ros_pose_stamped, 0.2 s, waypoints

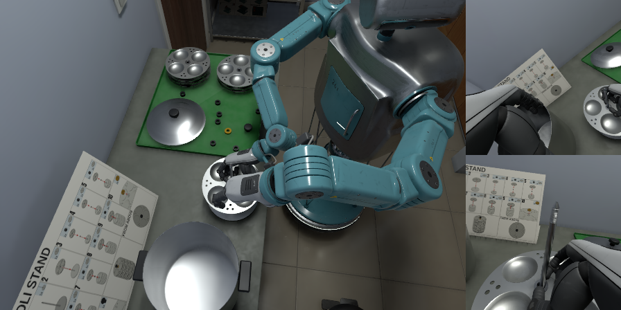R 587 129 101, 39 39 -84, 71 -70 0, 8, tips 18 30 107, 18 61 108, 6 45 63. L 604 301 368, -14 -3 -99, -88 45 11, 96, tips 15 12 123, 21 -106 124, 4 -106 125. Base. Camera 717 536 989, -17 -49 -86, -93 36 -2
right_pose: {position: {x: 0.5868, y: 0.1286, z: 0.1006}, orientation: {x: -0.884, y: -0.369, z: -0.265, w: 0.109}}
right_gripper: {position: 0.0078}
right_thumb: {thumb_x: 0.0182, thumb_y: 0.0305, thumb_z: 0.1072}
right_index: {index_x: 0.0179, index_y: 0.0612, index_z: 0.1081}
right_middle: {middle_x: 0.0061, middle_y: 0.0454, middle_z: 0.0627}
left_pose: {position: {x: 0.6036, y: 0.3009, z: 0.3676}, orientation: {x: 0.522, y: -0.850, z: -0.023, w: 0.067}}
left_gripper: {position: 0.0960}
left_thumb: {thumb_x: 0.0152, thumb_y: 0.0120, thumb_z: 0.1231}
left_index: {index_x: 0.0212, index_y: -0.1056, index_z: 0.1242}
left_middle: {middle_x: 0.0041, middle_y: -0.1062, middle_z: 0.1253}
base: {forward: 0.0000, left: 0.0000, turn_left: 0.000}

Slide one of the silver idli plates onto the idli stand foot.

right_pose: {position: {x: 0.5862, y: 0.1291, z: 0.0240}, orientation: {x: -0.884, y: -0.370, z: -0.265, w: 0.110}}
right_gripper: {position: 0.0000}
right_thumb: {thumb_x: 0.0171, thumb_y: 0.0329, thumb_z: 0.1047}
right_index: {index_x: 0.0189, index_y: 0.0571, index_z: 0.1061}
right_middle: {middle_x: 0.0062, middle_y: 0.0450, middle_z: 0.0630}
left_pose: {position: {x: 0.6027, y: 0.3008, z: 0.3681}, orientation: {x: 0.528, y: -0.847, z: -0.026, w: 0.064}}
base: {forward: 0.0000, left: -0.0001, turn_left: 0.000}
